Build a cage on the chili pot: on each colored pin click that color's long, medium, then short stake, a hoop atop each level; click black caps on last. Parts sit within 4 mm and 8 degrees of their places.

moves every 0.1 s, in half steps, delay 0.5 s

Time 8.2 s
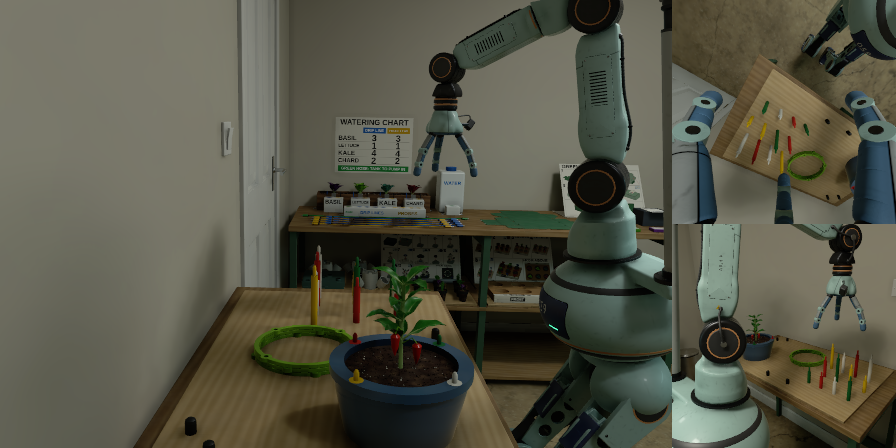C511 R570535615500600500504500400142t500418647i571541647m429541647e639442571

hold
B501501500
B502505499
B504511498
B506516497
B508520497
B510524496
B512528495
B513531495
B513533495
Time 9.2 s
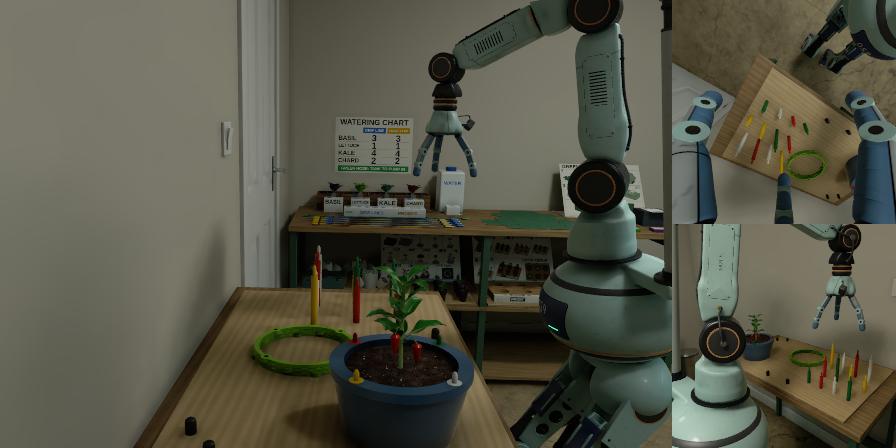C511 R569535613500600500504500400142t500418647i571541647m429541647e638442569

B514534494
B515536494
B515536494
B514535494
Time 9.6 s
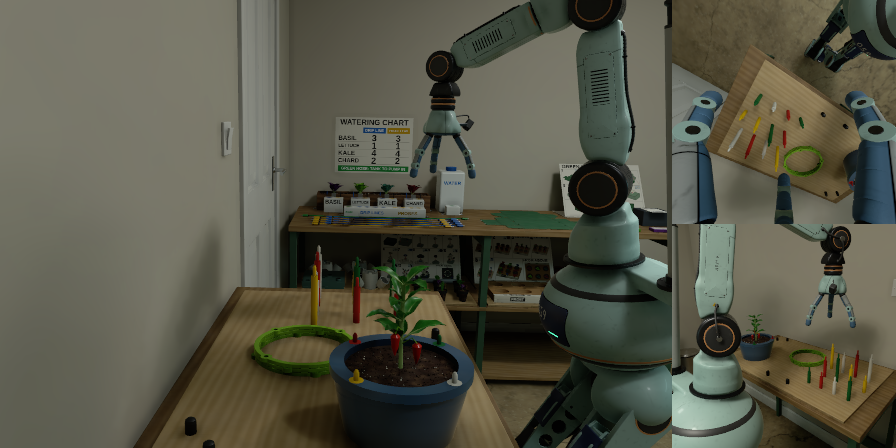C511 R565535602500600500503500400142t500418647i571541647m429541647e633442555

B514534494
B513532494
B512529495
B511525496
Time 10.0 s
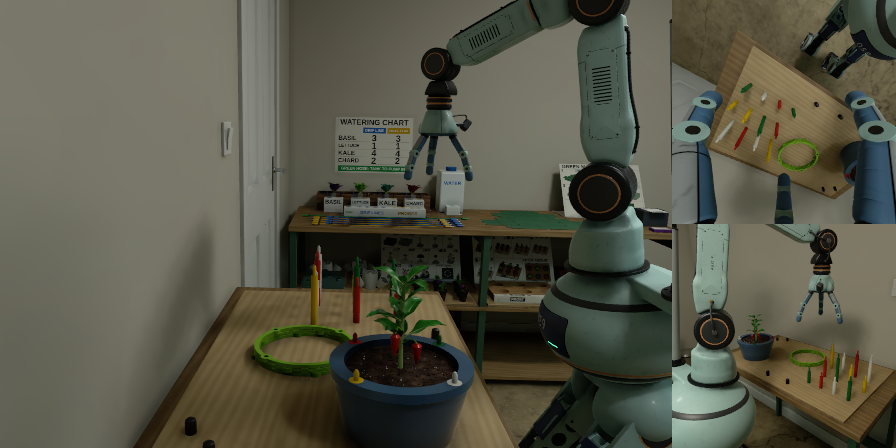C511 R561535589500600500501500400142t500418647i571541647m429541647e628442543

B509521496
B507517497
B505513498
B503508499
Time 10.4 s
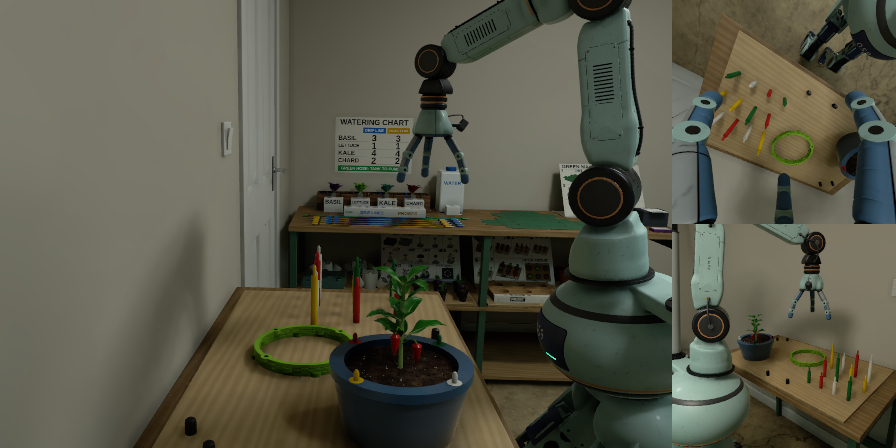C511 R555535574500600500499500400142t500418647i571541647m429541647e621442525

hold
hold
hold
hold
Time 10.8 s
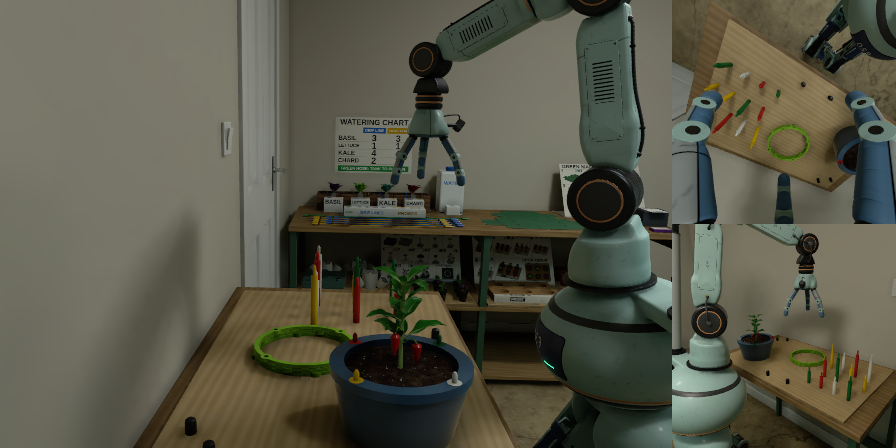C511 R551535566500600500498500400142t500418647i571541647m429541647e617442517

hold
R493484505t500507500i494497500m506497500
R483472515500502500500t500512500i490494500m510494500
R461472538t500511500i490494500m510494500
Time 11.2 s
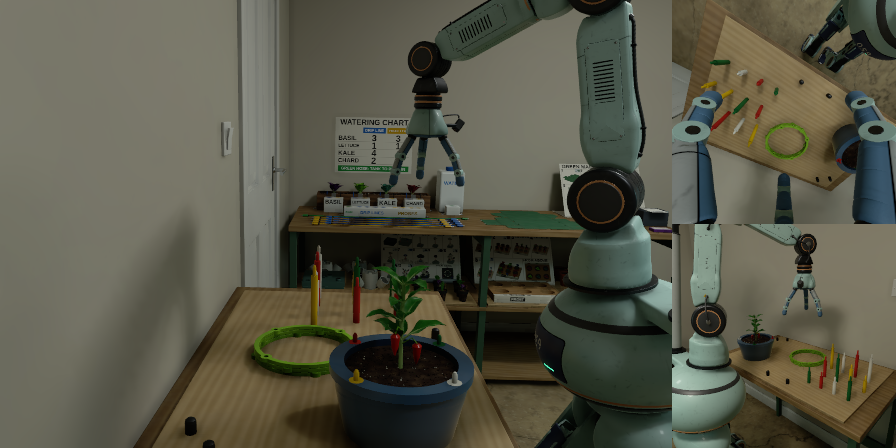C511 R551535565500600500498500400142t500418647i571541647m429541647e617442517

R437480558500504500500t500509499i491495499m509495499
R422498569500506500500t500506500i491495500m509495500
R420518571500506500500t500505500i490495500m510495500
R422532569t500505500i490494500m510494500
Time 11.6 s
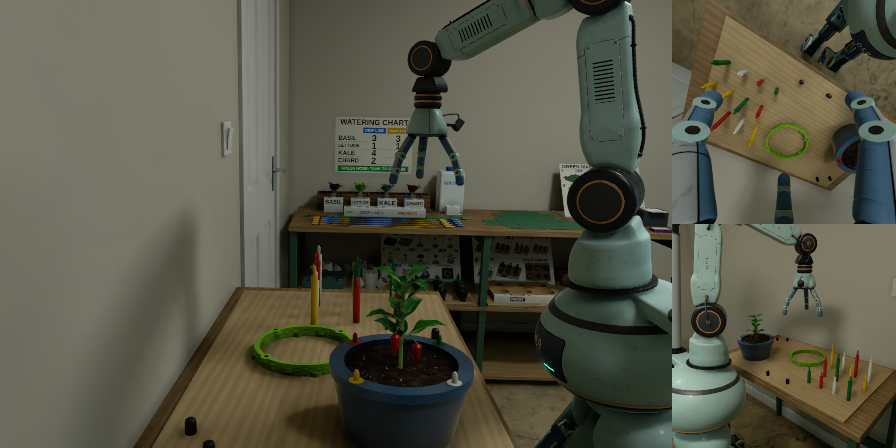C511 R550533565500600500498500400142t500420647i569540647m431540647e617443517

R424542570502506502500t500507500i490494500m510494500
R427552566502506502500t500508500i490494500m510494500
R429558565502506502500t500508500i490494500m510494500
R432564561502506502500t500508500i490494500m510494500
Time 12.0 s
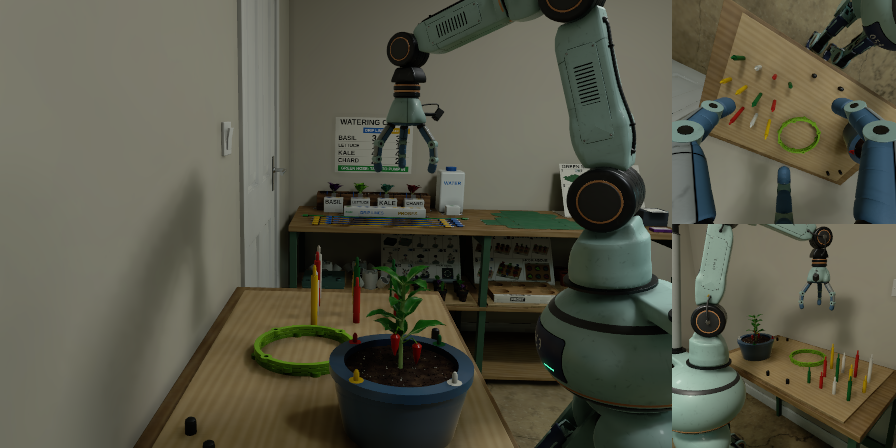C511 R538529576501600500495500400115t500433647i556533647m444533647e605445526

R435568557502506502500t500508500i490494500m510494500
R437574556502506502500t500509500i489494500m511494500
R439578554502506502500t500511500i489494500m511494500
R442580553502506502500t500512500i489494500m511494500
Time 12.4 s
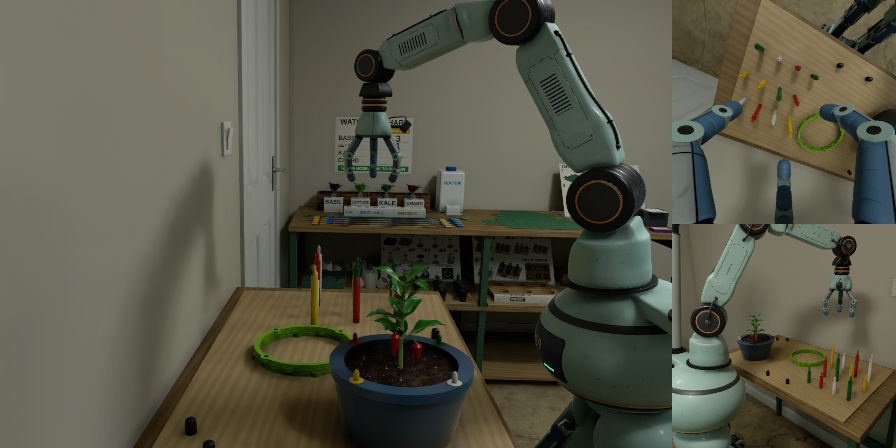C511 R521538591501600500491500400092t500441647i545526647m455526647e588455540

R447582547502506502500t500512500i495497500m505497500
R452582540t500512500i495497500m505497500
R461574534502504502500t500513500
R473560524t500507498i488493496m512493496
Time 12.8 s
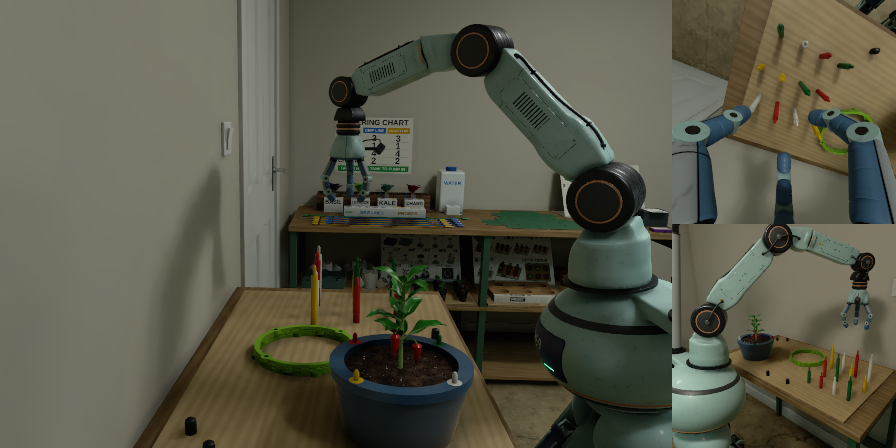C511 R507553604501600500486500401067t500451647i533519647m467519647e573469553

R483544513t500504500i499499500m501499500
R491524504t500502500
hold
hold
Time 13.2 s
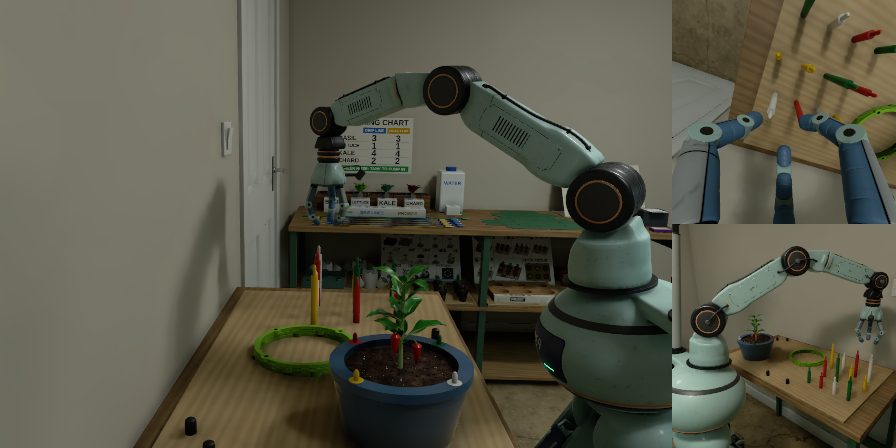C511 R494572616501600500482500402041t500468647i523513647m477513647e560493565

Rm499501500
R500502500
R500516500498502500500
R498532500
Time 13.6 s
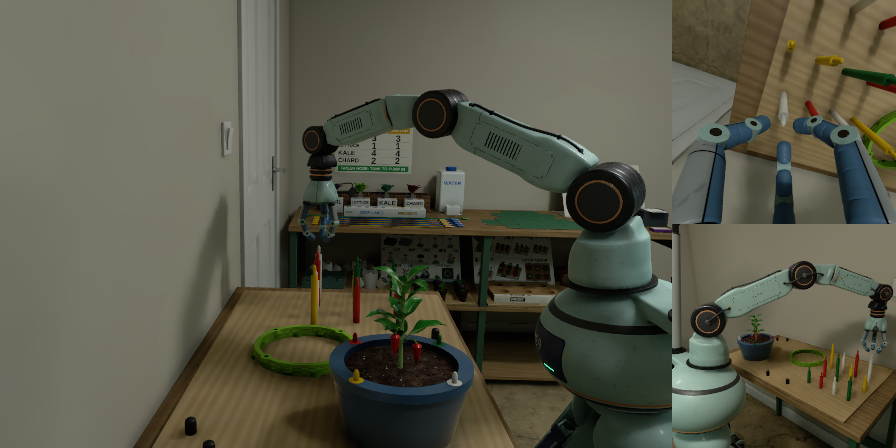C511 R491580619500600500481500402030t500474646i519511646m481511646e558499566

R498550500
R500560500i499499500m501499500
R500552500t500504499i494497498m505497498
R500534500t500504500i495497500m504497500
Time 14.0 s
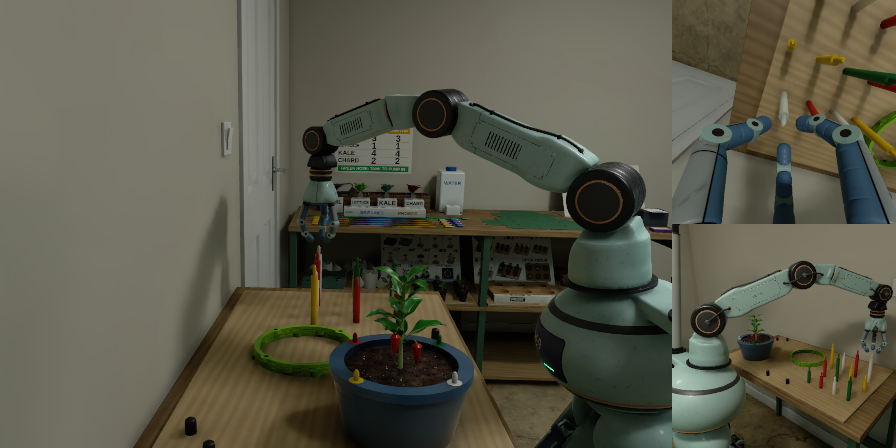C511 R491581618500600500481500402033t500475646i521512647m479512647e558499567

R500518500t500510500i496498500m504498500
R500508500t500504501i497498501m503498501
Rt500504500i496498500m504498500
Rt500503500i496498500m504498500
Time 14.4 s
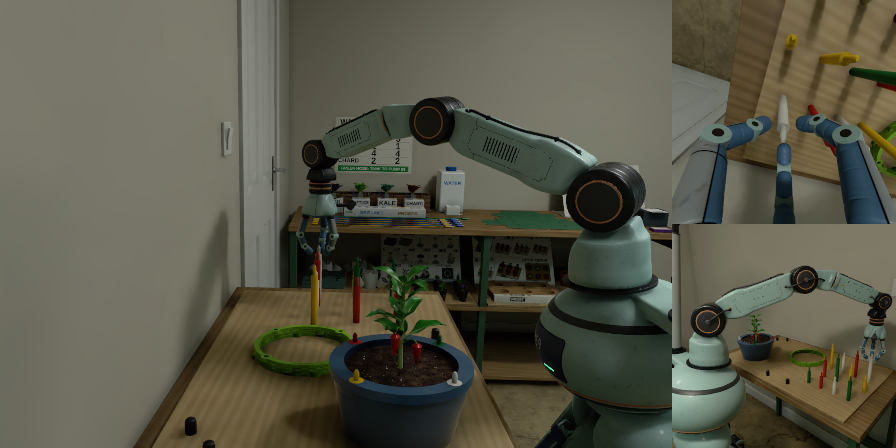C511 R491592618500600499480499402032t500475646i521512647m479512647e557504568

Rt500504499i495497498m504497498
Rt500511495i487492492m513492493
Rt500503499i496498498m504498498
Rt500507496i491495495m510495495
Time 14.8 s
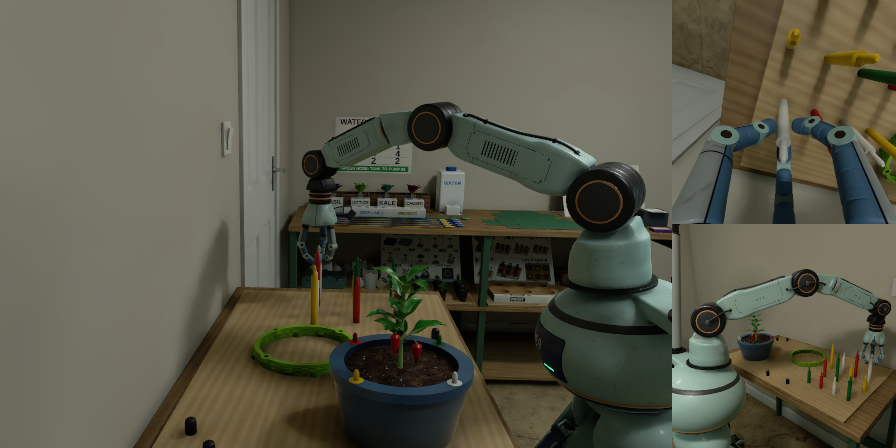C511 R491596618500600500480500402020t500483647i516509647m484509647e556505568

Rt500512494i485491491m516492491
Rt500513493i483490490m517491490
R500498500m516490490
R500482500
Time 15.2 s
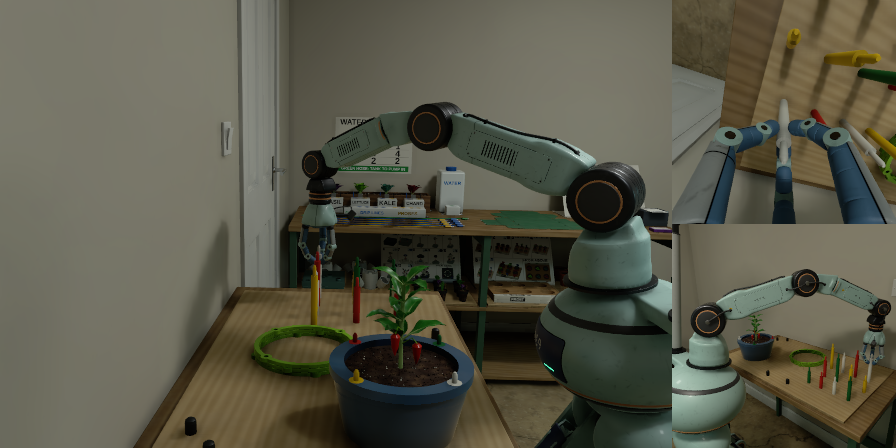C511 R491596618500600500480500402011t500486646i511507645m487507646e556505568

R502460500i485491491m515491491
R514432499t500512494
R530410493
R540404479
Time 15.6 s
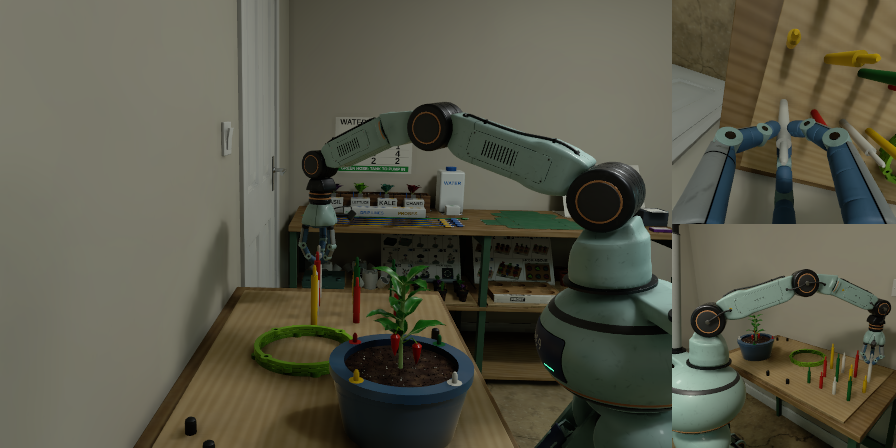C511 R491596618500600500480500402010t500487646i511506645m488507645e556505568

R545408463
R548418448i486492491
R546426435i486492492m514492492
R544434425
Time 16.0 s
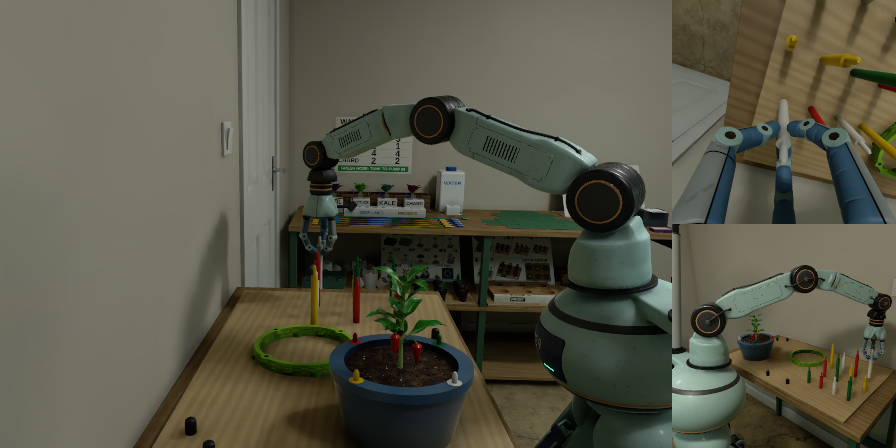C511 R493584618500600500480500402010t500487646i511506646m488507645e560495566

R544440416
R541448410500502498500
R539454407
R538460403498502498500
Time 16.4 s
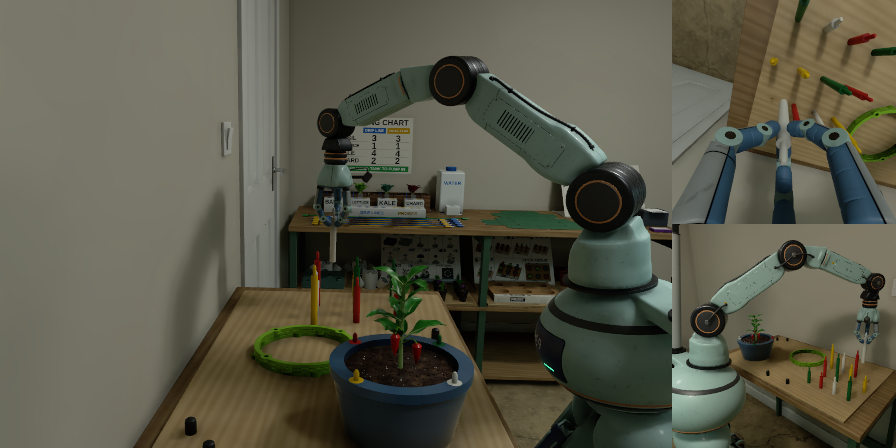C511 R502567611499600500480500402010t500487646i511506646m488507645e567479559

R536464401
R537468399498502500500
R537474399
R537478399
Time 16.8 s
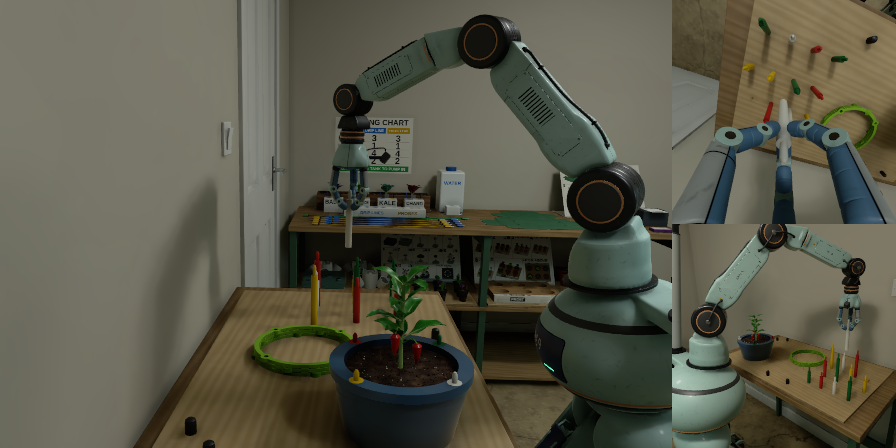C511 R512554593499600501479501402010t500487646i511506646m488507645e578462545

R535480397498502498500
R535482395
R535486395
R535488395
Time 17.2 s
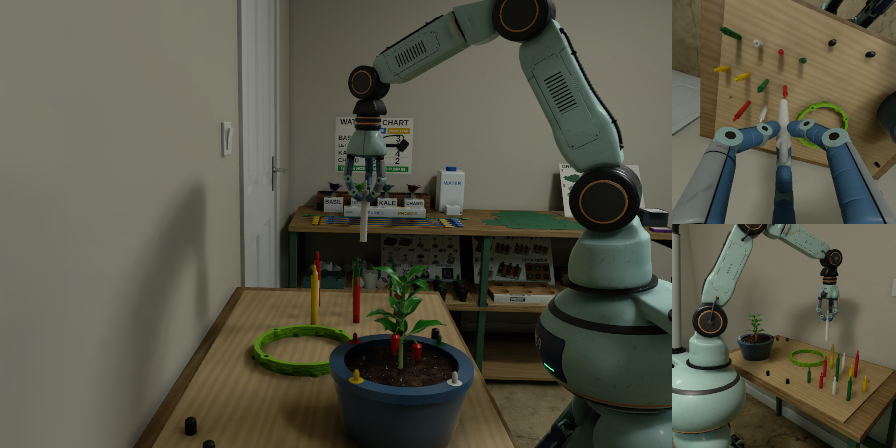C511 R520546571499600501478500402010t500487646i511506646m488507645e591451531

R537490395498502500500
R537494397
R535498395496502499500
R536500393
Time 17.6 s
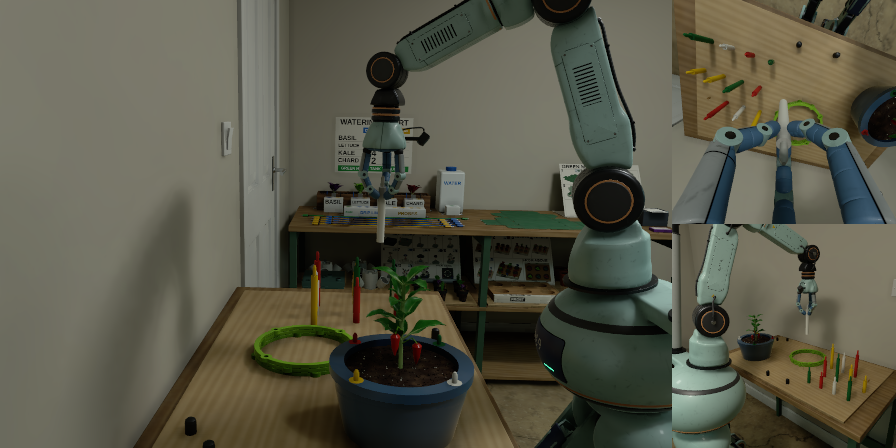C511 R529541546500600501477501403010t500487646i511506646m488507645e607444520

R536502393498502498500t500511495i487491492
R536504393
R534506392
R534510392496502499500
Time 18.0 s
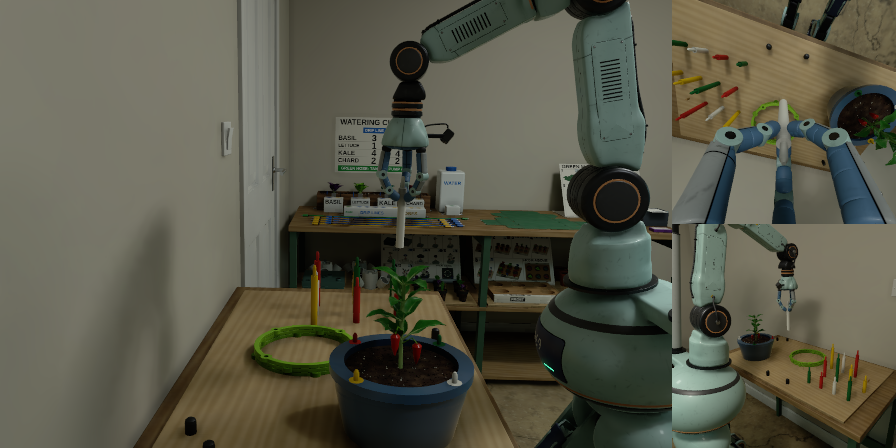C511 R536539526499600501476501403010t500487646i511506646m488507645e616443517

R532514392t500510495i488492493m513493493
R529518394m512493493
R526522391498502500500
R520526390m512493494
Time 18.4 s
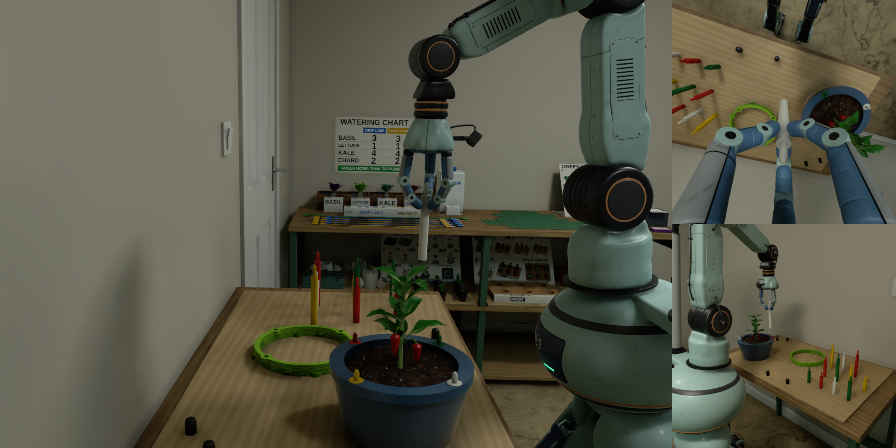C511 R544539503500600501475501403010t500486646i511506646m488507645e622442519

R514530391
R501536394
R486542398i489493493m511493493
R468546409496502499500t500509496i490493494m511494494
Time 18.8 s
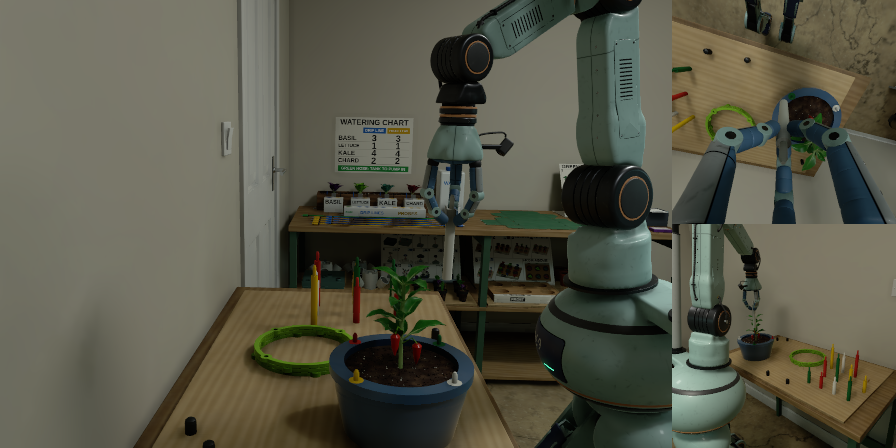C511 R552543477499600501473501404011t500486646i511506646m488507645e617442518

R454548427m510494494
R456546451498500500500
R466538474
R482522489t500509496i491494495
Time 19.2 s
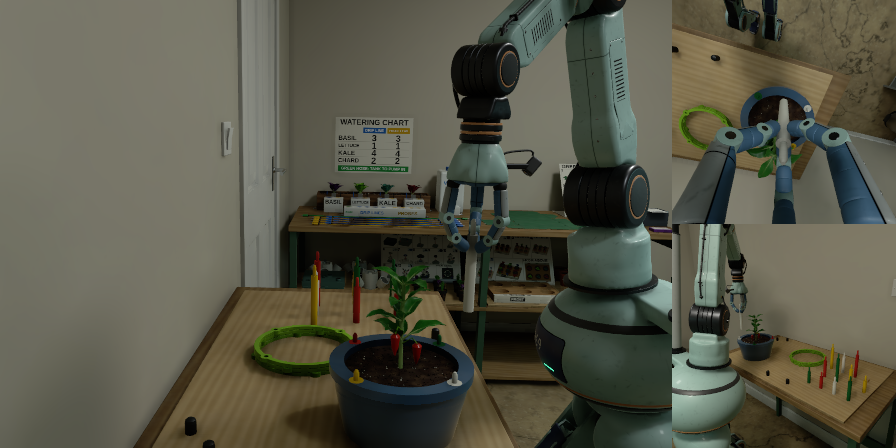C511 R554549457499600501473501404011t500486646i511506646m488507646e608444510

R494508497m509495495
hold
Rt500508496
hold
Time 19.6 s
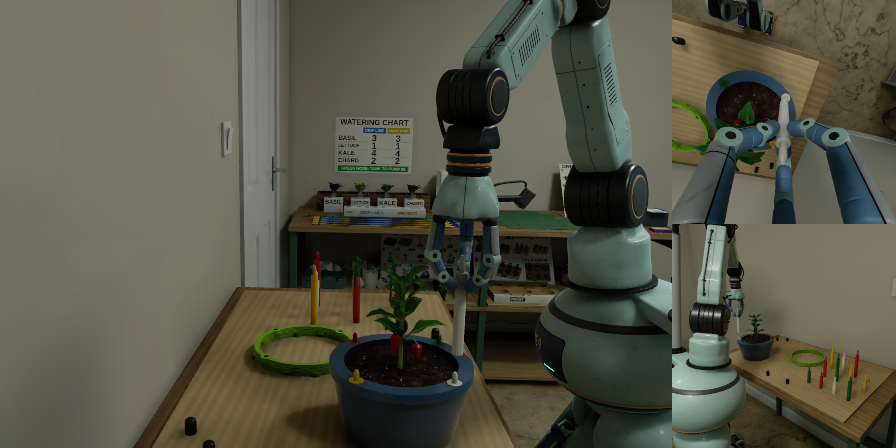C511 R546559441500600500472501404011t500486646i511506646m488507646e596450496

R510504502
R519508506502500500500
R515510505
R504512501t500510495i489493494m511493494
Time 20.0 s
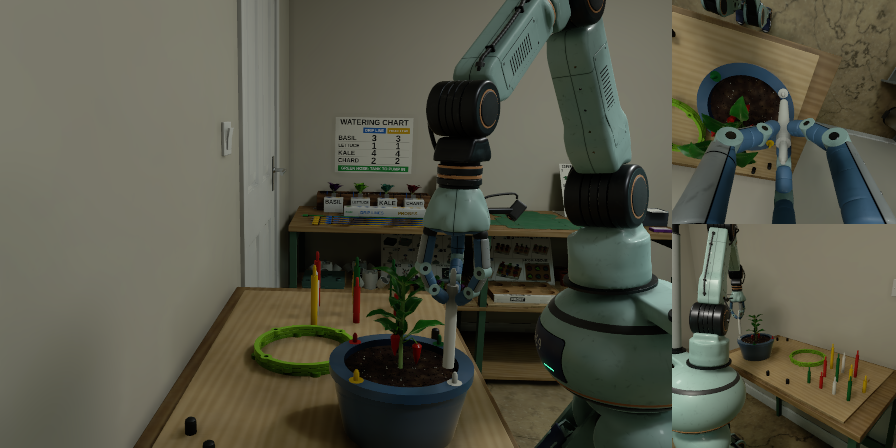C511 R544561440500600500472500404011t500486646i511506646m488507646e593452494

R500516500t500517490i481488487m519488487
R500520500t500520488i477486483m523486483
R500522500i477486483
R500524500
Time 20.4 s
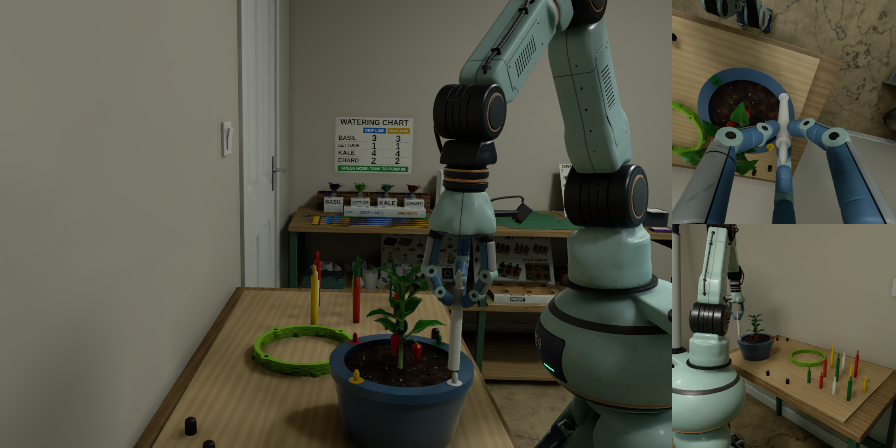C511 R546563441500600501472500404011t500486646i511506646m488507646e594451495

R500526500
R500530500
R500530500i476487483m523487484
R500524500
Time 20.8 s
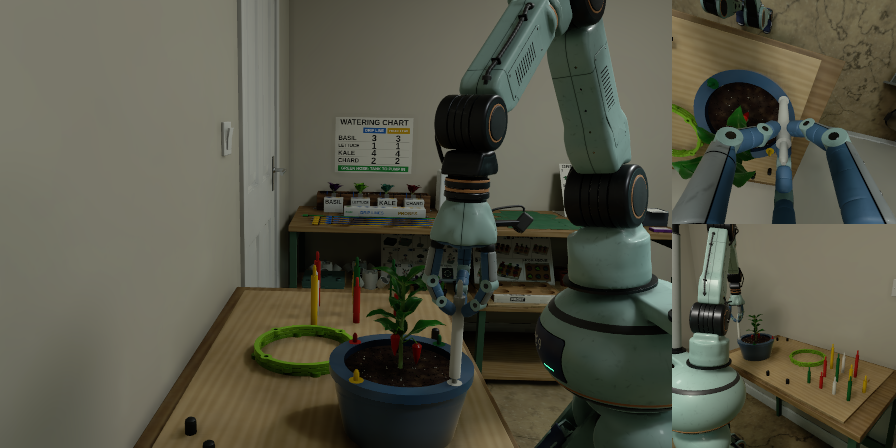C511 R547566441500600501472501404010t500487646i511506646m488507645e593452493

R500510500
R500498500
R498498500
R498498500
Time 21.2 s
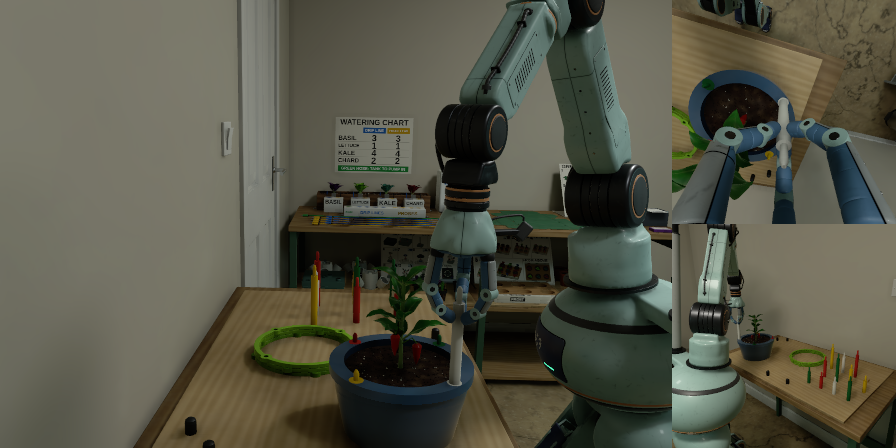C511 R547569441499600500472500404009t500488645i510506644m489507644e592453492

hold
hold
R500496498
R500494498
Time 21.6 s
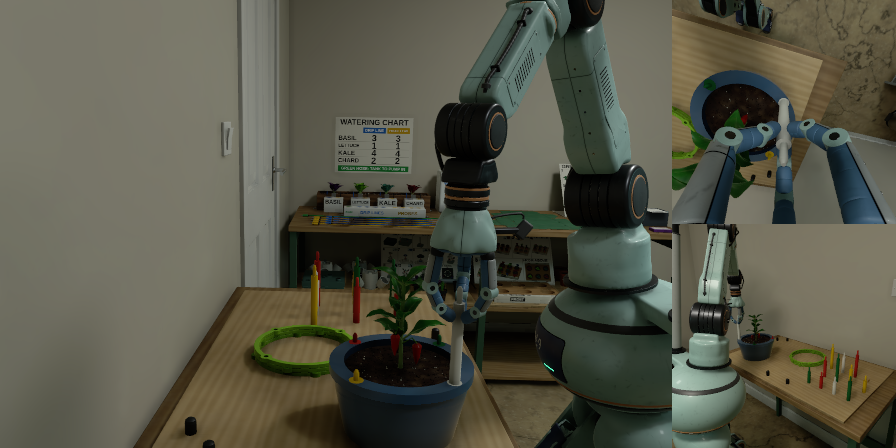C511 R547568441500600501472501404009t500487645i510506645m488507645e592453493

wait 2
R500496500t500510495i487493493m513493493
R500498500t500501500i499500500m501500500
Rt500498500i502501500m498501500
Rt500496500i503502500m497502500
Rt500491500i508505500m493504500
Rt500490500i509505500m492505500
Rt500493501m494504501
Ri504502501
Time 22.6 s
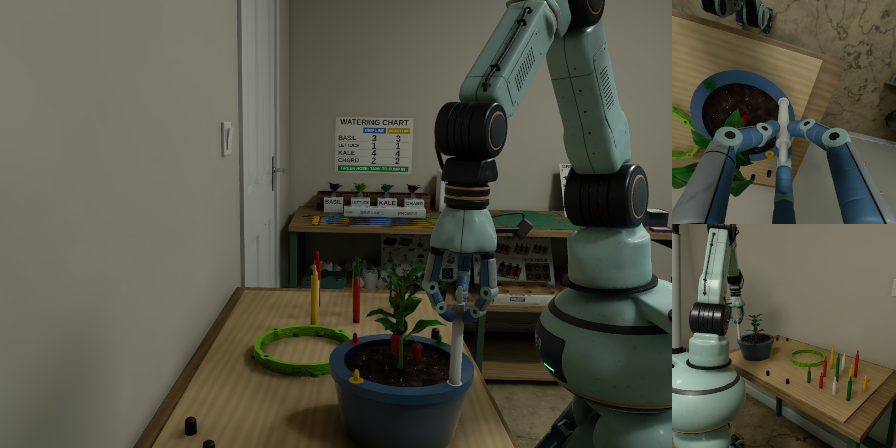C511 R547568441500600501472500404013t500485646i512507646m487507646e592453493

R500496500
R500486500
R500468500
R500446500
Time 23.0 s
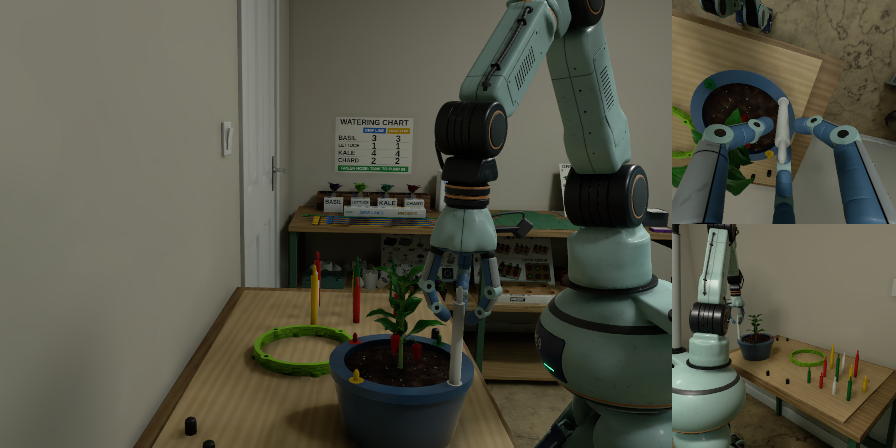C511 R547568441500600501472500404030t500476646i519511646m481511646e592453493

R494432499500504500500
R477428494500508498500
R455438490498514498500
R433454486494520497500
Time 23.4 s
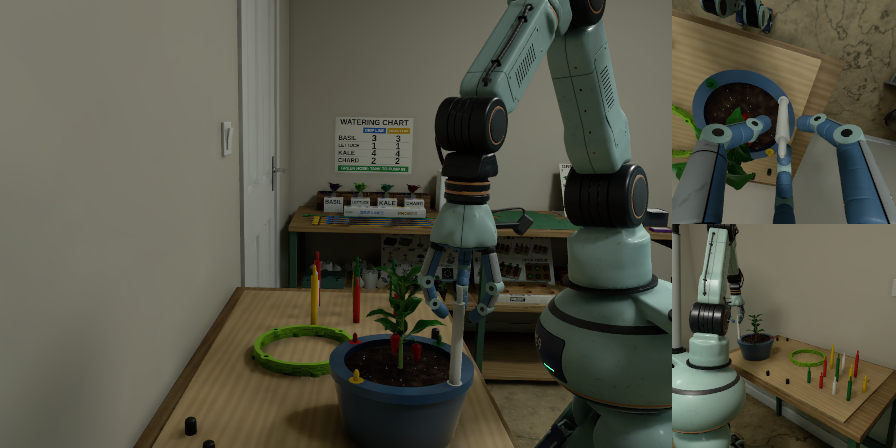C511 R546564441500600501472500404034t500475647i522513647m479513647e594452494

R421468486493526495500
R417484489493532495500
R414496493492536497500
R413506497490538498500
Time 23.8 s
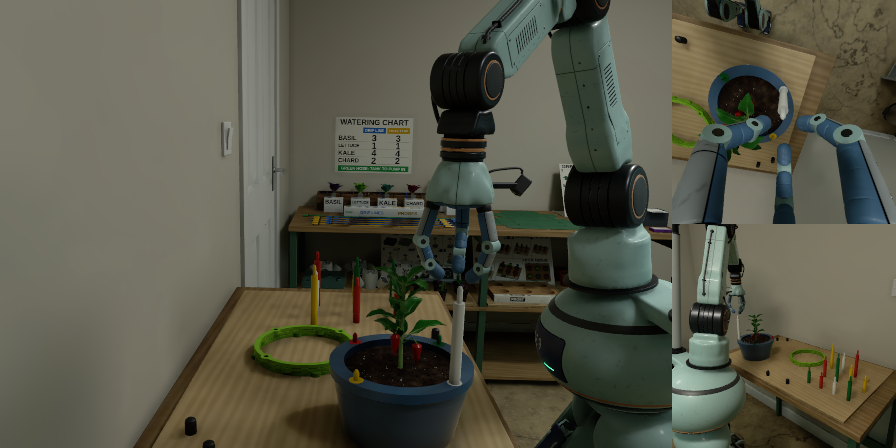C511 R541549439500600500466500406034t500475647i522513647m479513647e595450497

R415514499490536498500
R416522501490536498500
R416530503490538500500
R420534506489536502500
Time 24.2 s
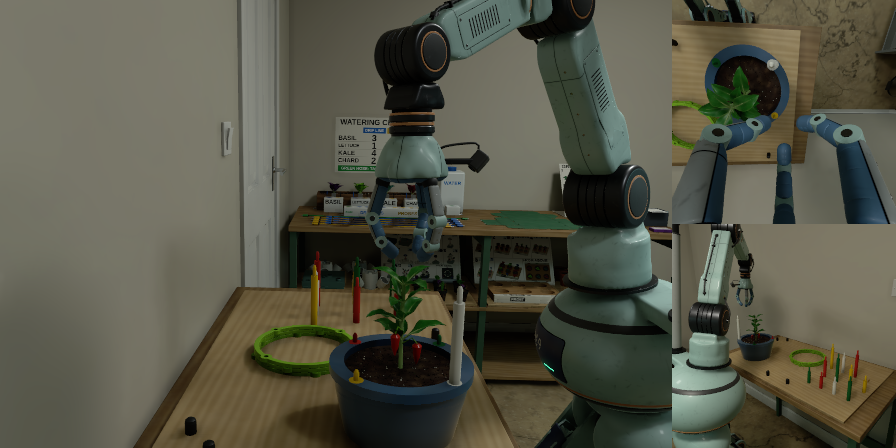C511 R526545437503600495448497415034t500475647i522513647m479513647e588454494

R423540509489536502500
R427544511489536502500
R430548514489536502500
R430554514489538504500
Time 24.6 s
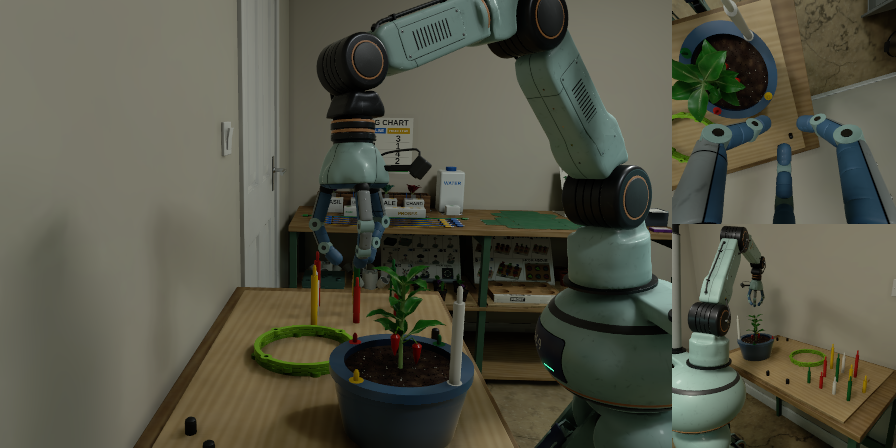C511 R507548436503599487426493433034t500475647i522513647m479513647e577462491

R434556515491538504500
R438558517491536504500
R440560518491536504500
R442564518491534506500
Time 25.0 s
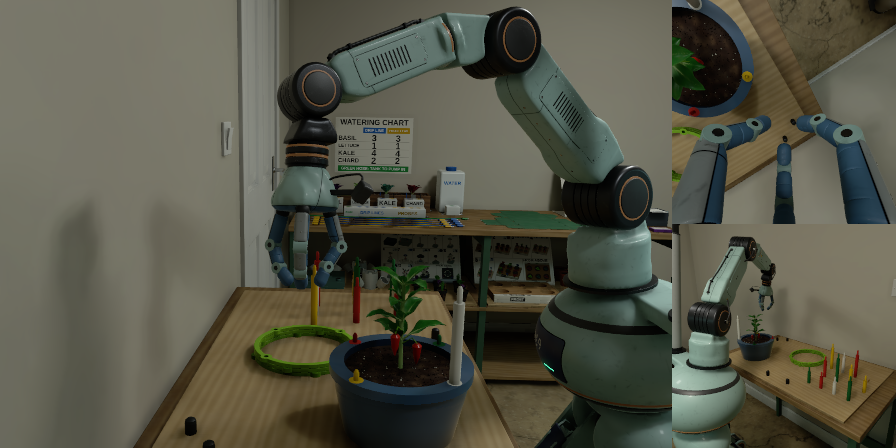C511 R490558438498598479410489457034t500475647i522513647m479513647e566471490

R446566519493530507500
R448568519495524505500
R450568519495518503500
R452570520497510504500
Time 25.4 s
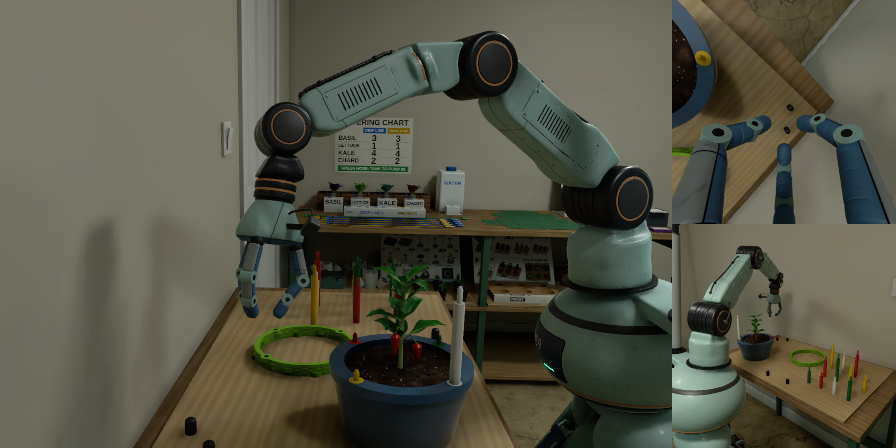C511 R475570442489596474402485485034t500475647i522513647m479513647e558480491

R456574520
R462572520
R469568517
R475558514
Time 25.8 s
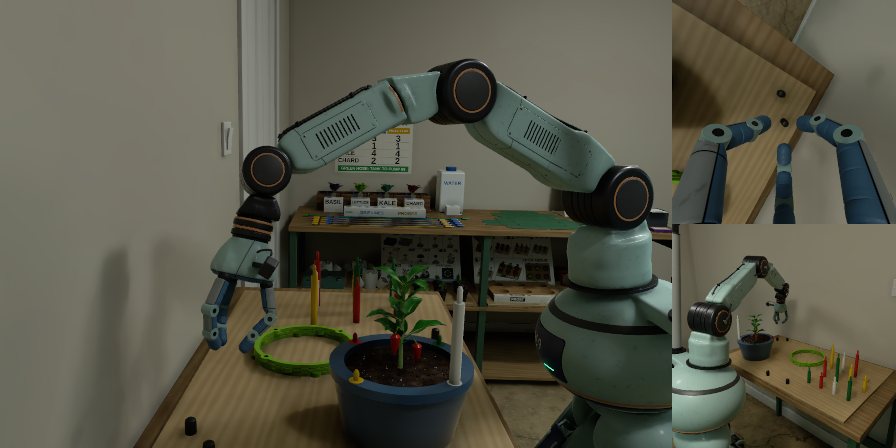C511 R463585446481594473402482506034t500475647i522513647m479513647e551491491

R484546509
R491530504
R495520503
hold
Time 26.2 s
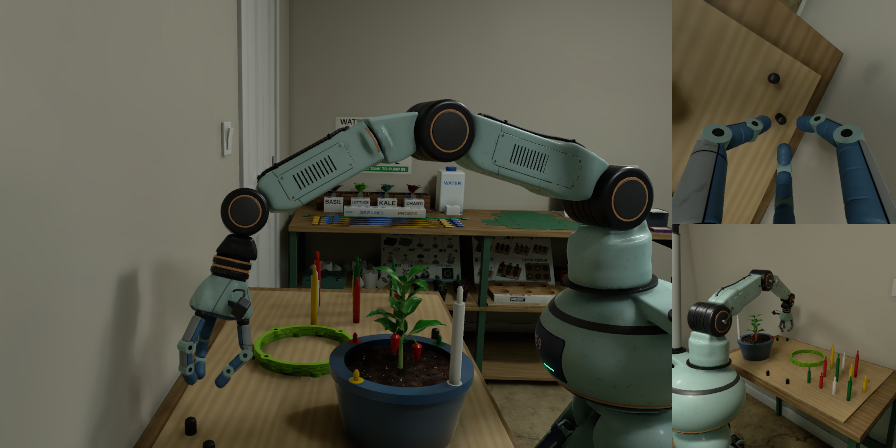C511 R453602451480594473402481509034t500475647i522513647m479513647e542510492

R500502500
hold
hold
R496514497
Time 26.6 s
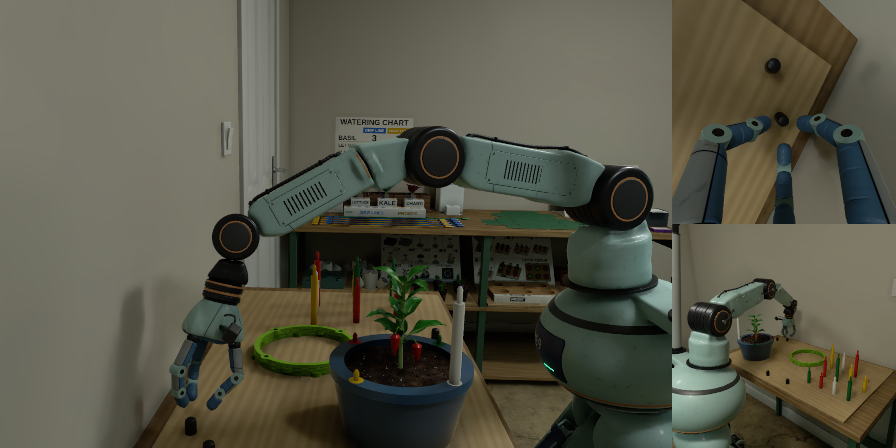C511 R450610452479594473402481509034t500475647i522513647m479513647e540518493

R493530493t500502499i498499499m501499499
R494536491t500505498i494496498m505497498
R494534491t500505500i496497500m504498500
R495520493t500509501i497498501m507496501
R496508497t500503501i497499501m502499501
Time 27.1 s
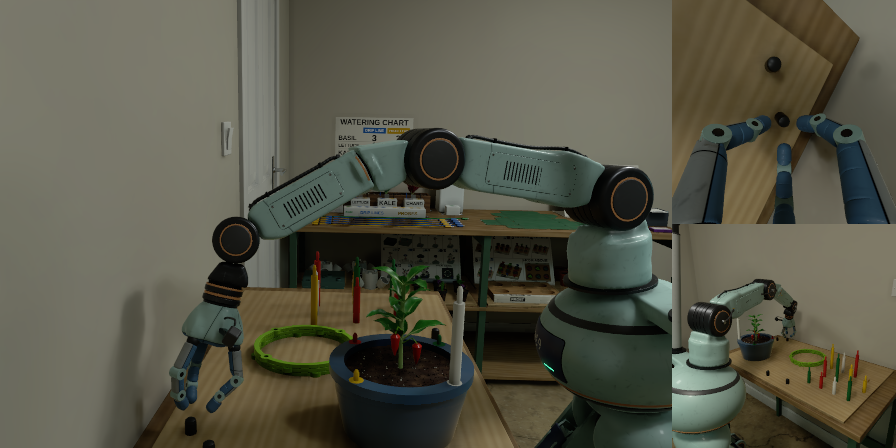C511 R450611452479594473402481509034t500475647i522513647m479513647e540519493

Rt500505500i496498500m503498500
R500500500t500504498i494497498m504497498
Rt500511495i487492493m513492493
Rt500502499i496498499m503498499
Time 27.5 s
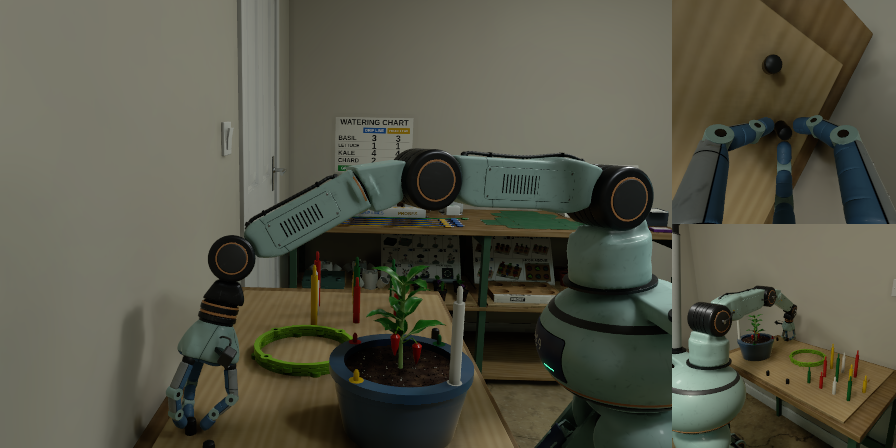C511 R449618451479594473402481509025t500479646i518510646m482511646e539526492

Rt500507497i491495496m509495496
Rt500512494i485492491m516491491
Rt500514493i483490489m518490489
Rt500512494i485492491m516491490
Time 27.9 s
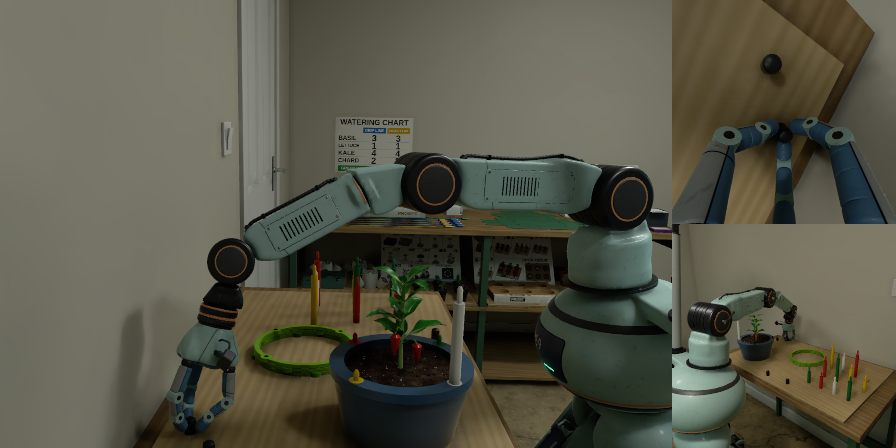C511 R448618450479594473402481509015t500485646i514508646m486508646e539528491

R500498500i487493493m515491491
R502482502t500511495m514491492
R506466509t500510495i488494494
R522452534500498500500
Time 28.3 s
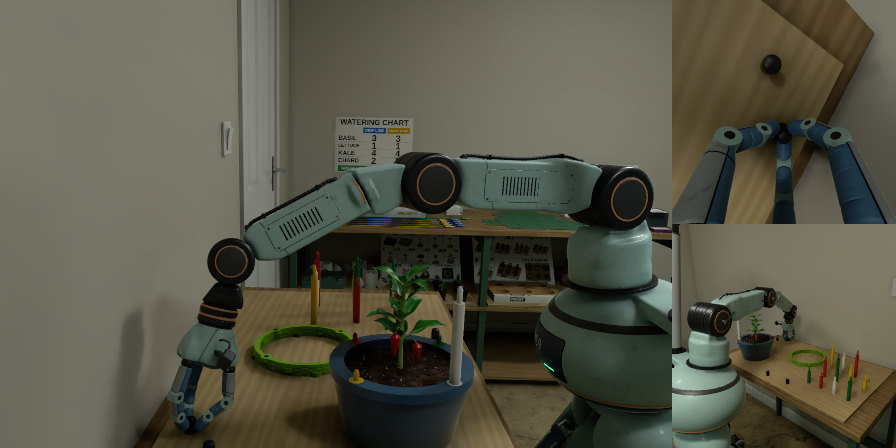C511 R448618450479594473402481509012t500486646i512506645m487508646e539528491

R538446560500494498500i488495494m513492492
R552450574502490498500
R563460580502484498500t500509495i489495494
R569470579505478497500
